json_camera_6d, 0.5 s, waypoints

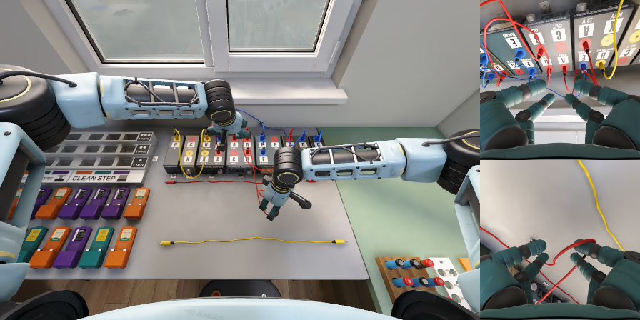R 111 145 604, 0 60 80, -62 63 -47, 32, tips 19 -24 109, 19 24 109, -19 25 133, -19 -27 134. L -27 -95 621, 9 15 98, -98 -13 12, 32, tips 19 24 109, 19 -24 109, -19 -16 131, -19 16 131. Base. Head 0 53. Camera 636, 0 -60 -80
{"right": {"position": [0.111, 0.145, 0.604], "rotation": [0.788, 0.494, -0.366, -0.615, 0.633, -0.470], "gripper": 0.032, "thumb": [0.019, -0.024, 0.109], "index": [0.019, 0.024, 0.109], "middle": [-0.019, 0.025, 0.133], "ring": [-0.019, -0.027, 0.134]}, "left": {"position": [-0.027, -0.095, 0.621], "rotation": [-0.147, 0.980, -0.134, -0.985, -0.132, 0.115], "gripper": 0.032, "thumb": [0.019, 0.024, 0.109], "index": [0.019, -0.024, 0.109], "middle": [-0.019, -0.016, 0.131], "ring": [-0.019, 0.016, 0.131]}, "base": [0.000, 0.000, 0.000], "head": [0.001, 0.925]}

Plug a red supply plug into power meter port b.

{"right": {"position": [0.111, 0.145, 0.604], "rotation": [0.789, 0.494, -0.367, -0.615, 0.634, -0.470], "gripper": 0.032, "thumb": [0.019, -0.024, 0.109], "index": [0.019, 0.024, 0.109], "middle": [-0.019, 0.059, 0.131], "ring": [-0.019, -0.058, 0.131]}, "left": {"position": [-0.027, -0.095, 0.621], "rotation": [-0.147, 0.980, -0.134, -0.984, -0.131, 0.116], "gripper": 0.032, "thumb": [0.019, 0.024, 0.109], "index": [0.019, -0.024, 0.109], "middle": [-0.019, -0.015, 0.131], "ring": [-0.019, 0.016, 0.130]}, "base": [0.000, 0.000, 0.000], "head": [0.001, 0.925]}
